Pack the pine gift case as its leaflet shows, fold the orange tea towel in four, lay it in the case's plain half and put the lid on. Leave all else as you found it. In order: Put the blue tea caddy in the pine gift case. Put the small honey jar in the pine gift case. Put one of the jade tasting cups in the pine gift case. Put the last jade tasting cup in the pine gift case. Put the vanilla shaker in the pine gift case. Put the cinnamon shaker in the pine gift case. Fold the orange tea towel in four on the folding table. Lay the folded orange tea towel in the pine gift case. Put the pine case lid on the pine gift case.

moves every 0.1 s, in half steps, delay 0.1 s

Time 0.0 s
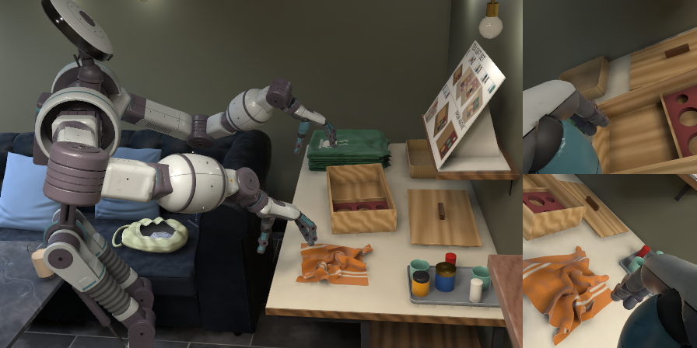C526 R499713567500600501597500522119t521486652i530630654m506630655e396608491 L536697702500600500402500478119t521513652i530370654m506370654e424692754

hold
R502488499e490512495 L500486500e499502487
R503468501501500497500e474534486 L503460501501500497500e494494464
R503446501e461550480 L502438499e487478446
R499442498501500497500e459564484 L501436497501500497500e481466441
R496460498e463578490 L496458498e474470441
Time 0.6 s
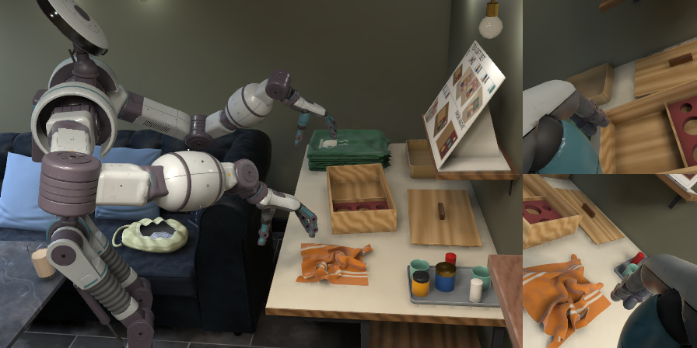C526 R500704567502600501597498522119t521486652i530630654m506630655e392613489 L537686702502600500402502478119t521513652i530370654m506370654e423690747

R497482502499500503500e476576499 L497490499501500502500e473484443
R496508500499500506500e488556503 L500518500500500504500e480506451
Re499528503 L500530500e490518469
R500510500
hold
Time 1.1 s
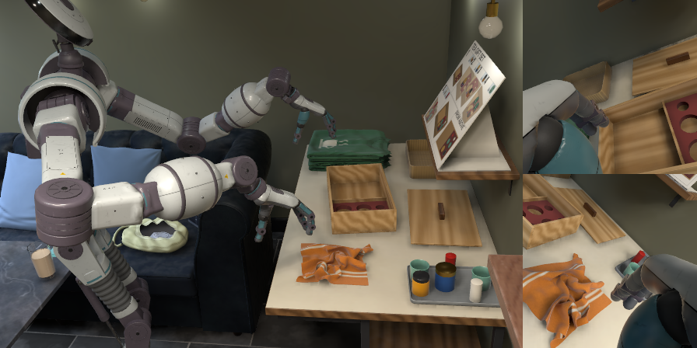C526 R498703567499600501597501522119t521486652i530630654m506630655e386628488 L536687701499600500402499478119t521514652i530370654m506370654e418688735

hold
L493502507500502500500t500499500i500501500m500501500e496500517
L490500518500508500500t500496501i500504501m500505500e490496540
L481502538500516500500t500492501i500508501m500508500e480494565
L470504557500522500500t500490501i500510501m500510500e466500574
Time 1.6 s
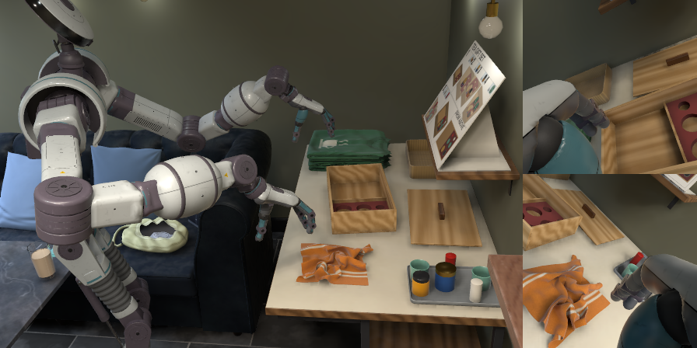C526 R499702567500600501597500522119t521486652i530630654m506630655e386627488 L535686704501600500402501482118t522511652i530373654m506373654e417687738

L459506576500528500500t500489500i500510500m500511500
L453506587498534501500t500489500i500510500m500511500
L449506592498538501500t500489500i500510500m500511500
L448506593498538501500t500489500i500511500m500511500
L449508594498538501500t500489500i500511500m500511500
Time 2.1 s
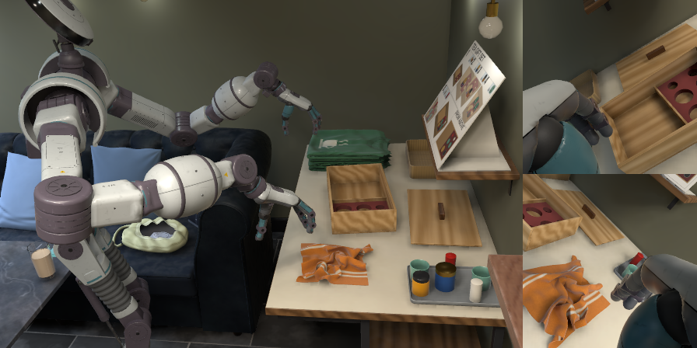C526 R499701567500600501597500522119t521486652i530630654m506630655e386627488 L524688724501600501401501510084t522494653i530390655m506390654e406689758

L450508593498538501500t500489500i500510500m500511500
L450508593498538501500t500490500i500510500m500511500
R500500500 L449506594498536501500t500491500i500511500m500512500
L449508594497536502500t500491500i500511500m500512500
L449508594498538501500t500491500i500511500m500511500
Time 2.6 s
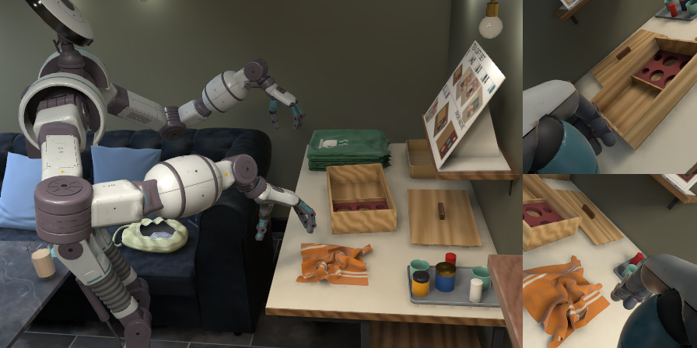C526 R499702567500600501597500522119t521486652i530630654m506630655e386627488 L511690748501600501409501542051t522479653i530407655m506407655e391688776

L450508593499538503500t500491500i500506500m500505500
L449508594499538503500t500501500i500502500m500501500
L449506592498538501500t500495499i500506499m500503499
L451506591498536501500t499500500i500502500m500502500
L456506580499532503500t500496500
